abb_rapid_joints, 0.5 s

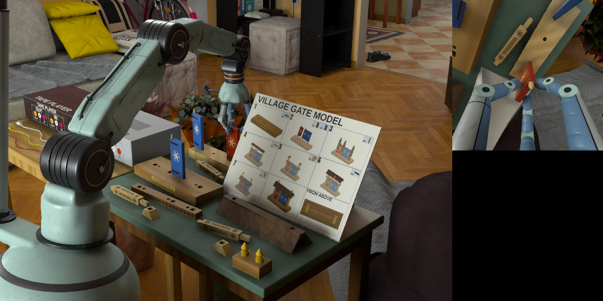R joints -3 42 58 0 70 15, 620 37 139, 0 0 -100, 98 -19 0, 29, tips 0 -22 147, 19 11 147, -20 11 147. Torso joints 210. Base. Camera -877 -978 812, 76 53 -38, 57 -82 -1
MoveAbsJ [-3.3,42.2,57.6,-0.3,70.1,14.5], vmax, fine, tool0;
g_MoveTo 28.6;
Set_thumb [0.0,-22.2,146.7];
Set_index [19.5,10.9,146.8];
Set_middle [-19.5,11.0,146.9];
Set_torso [210.2];
Set_base [0.0,0.0,0.0];

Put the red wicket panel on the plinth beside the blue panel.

MoveAbsJ [-3.3,42.3,58.5,-0.3,69.0,14.5], vmax, fine, tool0;
g_MoveTo 21.9;
Set_thumb [0.0,-17.2,146.7];
Set_index [14.5,8.9,146.8];
Set_middle [-14.5,8.0,146.9];
Set_base [-0.1,0.0,0.0];
